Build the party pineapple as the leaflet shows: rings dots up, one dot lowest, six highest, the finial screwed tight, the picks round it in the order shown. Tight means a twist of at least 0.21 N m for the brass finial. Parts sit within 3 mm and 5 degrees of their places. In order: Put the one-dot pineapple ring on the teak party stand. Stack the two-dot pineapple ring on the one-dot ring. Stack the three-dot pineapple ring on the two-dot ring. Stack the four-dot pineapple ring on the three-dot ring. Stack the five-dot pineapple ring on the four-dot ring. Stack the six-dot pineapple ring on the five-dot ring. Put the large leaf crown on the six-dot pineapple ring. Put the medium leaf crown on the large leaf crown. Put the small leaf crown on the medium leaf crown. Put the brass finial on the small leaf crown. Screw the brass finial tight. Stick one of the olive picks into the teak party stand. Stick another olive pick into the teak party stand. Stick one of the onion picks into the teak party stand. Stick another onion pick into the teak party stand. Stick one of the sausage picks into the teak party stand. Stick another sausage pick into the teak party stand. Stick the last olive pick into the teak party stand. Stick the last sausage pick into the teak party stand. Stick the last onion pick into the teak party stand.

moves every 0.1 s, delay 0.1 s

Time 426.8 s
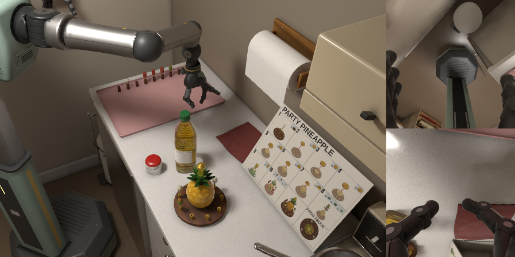C543 R507743552511599488574500567029t500476645i523598633m500522647r477600631e468647498 L346698671500600500593500464126t500576645i523426647m500426647r477426647e280603641

R478497547501478501500r500502498
R478497547501478500500
R478498546500478500500
R477498546500478501500e503503534
R476497546500478501500e502500535
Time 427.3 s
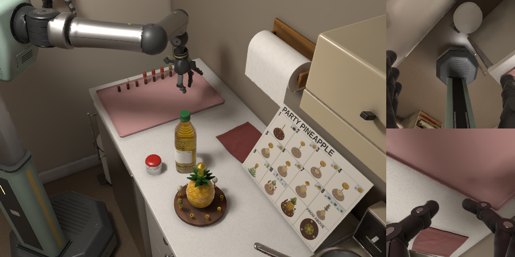C543 R496743578513599494540501592029t500476645i523598633m500522647r477603629e471649513 L346698671500600500593500464126t500576645i523426647m500426647r477426647e280603641

R475497545501478500500
R475497544501479500500
R474497544500479501500e497498539
R474497546500478501500e496494544
R474498545500478501500e493491541
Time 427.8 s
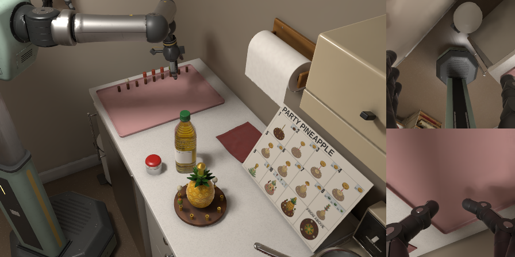C543 R483742603513599499500501600029t500476645i523598633m500522647r477603629e471649532 L346698671500600500593500464126t500576645i523426647m500426647r477426647e280602641

R474497545500478501500e491495543
R474496545501478501500e489496540
R474499543500478500500e486500541
R476503541500480500500e484503540
R479509535500483501500e484506537
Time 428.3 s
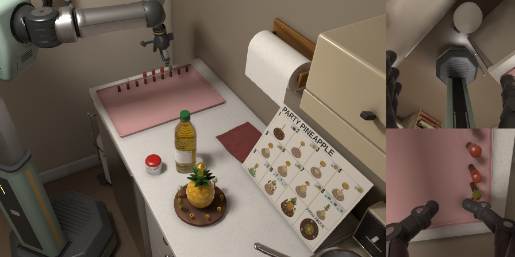C543 R469742628510599504459501591029t500476645i523598633m500522647r477603629e466646553 L346698671500600500593500464126t500576645i523426647m500426647r477426647e280602641

R486514522501489501500e489507525
R495515508501496500500
R499510500
hold
hold
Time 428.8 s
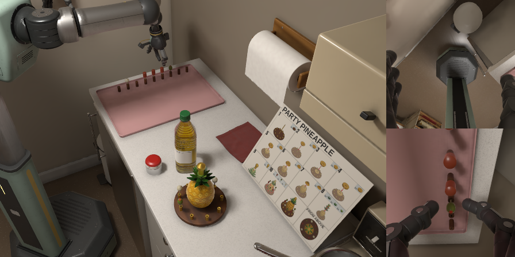C543 R465748636509599505448500585029t500476645i523598633m500522647r477603629e461649563 L346698671500600500593500464126t500576645i523426647m500426647r477426647e279603641

R498499499
hold
hold
R499506500
R499514500
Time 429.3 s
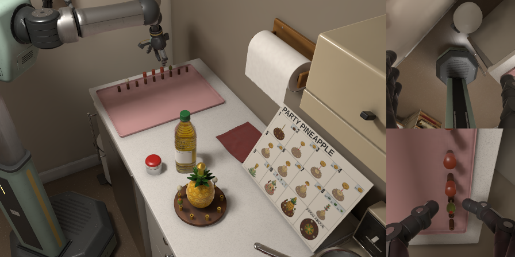C543 R465749636509599506448500585029t500476645i523598633m500522647r477603629e461649563 L346698671500600500593500464126t500576645i523426647m500426647r477426647e280603641

R499520500
R499521500
R499519500
R499512499
R498506499
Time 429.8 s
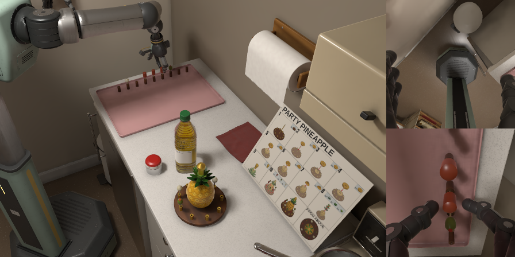C543 R465759637509599505448500585029t500476645i523598633m500522647r477603629e459654565 L346698671500600500593500464126t500576645i523426647m500426647r477426647e280603641

hold
R499499499
hold
Rt500501500m500498500
Rt500504500m500495500
Rm500495500
Rt500504500m500495500
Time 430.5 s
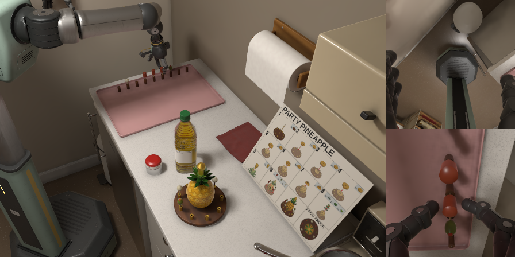C543 R465760637509599506448500585026t500477645i523598633m500521647r477603629e459655566 L346698671500600500593500464126t500576645i523426647m500426647r477426647e280603641

Rt500504500m500495500
Rt500504500m500495500
Rt500504500m500495500
Rt500499500m500499499
Rt500504499i500504497m500492497r500498501
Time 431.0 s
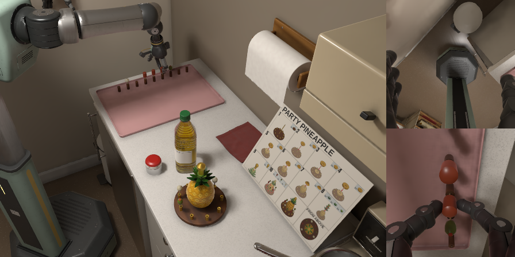C543 R465760637509599506448500585016t500481645i523598633m500515647r477603629e459655566 L346698671500600500593500464126t500576645i523426647m500426647r477426647e280603641

Rt500509497i500501499m500485494r500494505
R499497499t500513495i500497502m500481492r500494505
R498487499i500493505r500494505
R499476498t500513495i500494505m500482492r500494505
R500467496i500493505r500493505
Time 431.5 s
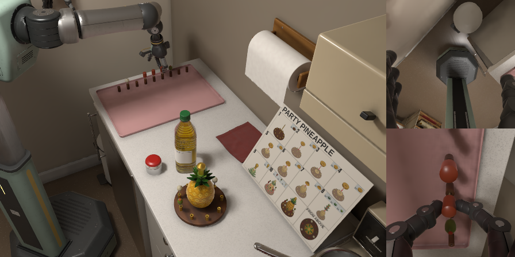C543 R465760637509599505448500585012t500483644i523597634m500512646r477597633e459655565 L346698671500600500593500464126t500576645i523426647m500426647r477426647e280603641

R502465492501500499500i500493504r500493504
R512472479503502496500i500495503r500493504e513486476
R522483464504503494500i500494503r500493504e517488461
R526489456505504493500i500493504r500493504
R528491454506504492500r500493504
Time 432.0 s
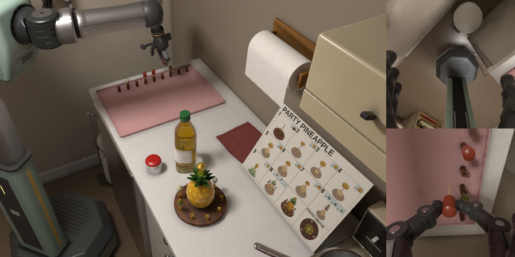C543 R471744628514599509450499586012t500483644i523587641m500512646r477586641e466647552 L345698671500600499593500464126t500576645i523426647m500426647r477426647e279603641

R527493454505504493500i500495503r500494503
R526492455505505494500
R525493455504505495500
R523494455503505496500
R523494452502506497500
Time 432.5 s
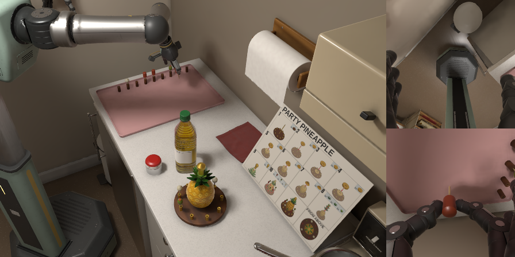C543 R486740604527595517457496590012t500483644i523580645m500512646r477579645e471646522 L346698671500600500593500464126t500576645i523426647m500426647r477426647e280603641

R522494451501506498500
R521494452500507499500
R520495452500507500500
R519495452499507501500
R519495452499507502500e487503467
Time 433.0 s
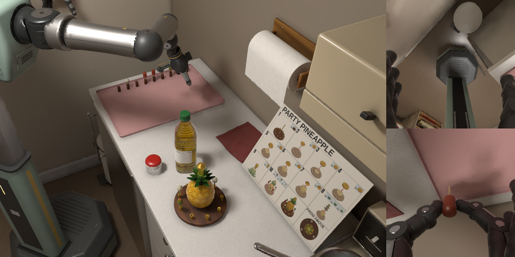C543 R499737578532594515468496595012t500483644i523579645m500512646r477579645e468647497 L346698671500600500593500464126t500576645i523426647m500426647r477426647e280603641

R518495451499507502500e487504470
R518495450498508502500e487505472
R517495450498509502500e488503477
R515494450498509503500
R513492451498509502500
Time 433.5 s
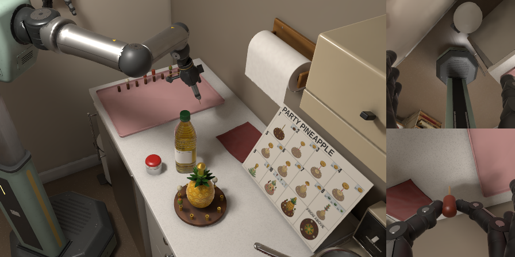C543 R510735551530595508482497598012t500483644i523579645m500512646r477579645e460649479 L346698671500600500593500464126t500576645i523426647m500426647r477426647e280603641

R512491449499510502500
R510490448499511501500e487488479
R508488449499511501500e487482482 Le504500500
R506486450499511500500e486481483 Le503501500
R504484450499512499500e484487482
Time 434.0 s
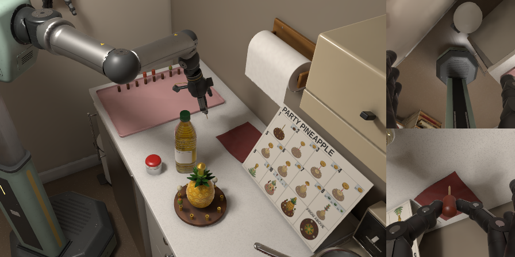C543 R517731524527596501501499600012t500483644i523579645m500512646r477579645e452645467 L346698671500600500593500464126t500576645i523426647m500426647r477426647e280603641

R502483450499513499500e483485483
R500482450500514499500e482481484
R497481449500515498500e480480484
R494480451500515498500e478480484
R492481451501515498500e478484485
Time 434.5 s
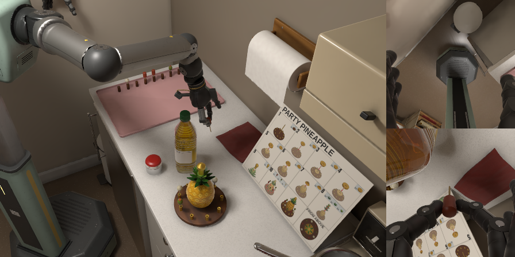C543 R518722497528596494526499597012t500483644i523579645m500512646r477579645e441635457 L346698671500600500593500464126t500576645i523426647m500426647r477426647e280603641

R490484451501516499500e479491486
R488491451501517500500
R485500452502516501500
R481515459503514504500
R478529469503512506500
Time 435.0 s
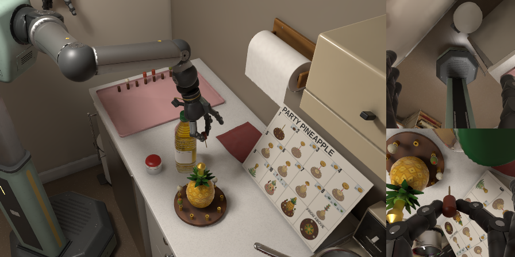C543 R513716470526596488553496585012t500483644i523579645m500512646r477579645e429630449 L346698671500600500593500464126t500576645i523426647m500426647r477426647e280603641

R479539482504509507500
R479545490504507508500e504522499
R481545494504505508500e505522500
R484542496503503506500
R489534497502502504500
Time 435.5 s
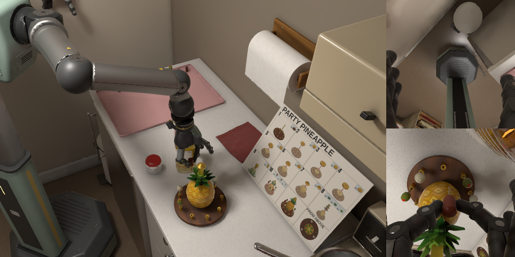C543 R502737460511599491567499574012t500483644i523579645m500513646r477579645e428639447 L346698671500600500593500464126t500576645i523426647m500426647r477426647e280603641

R495524499
R497511499
R498502499
hold
hold
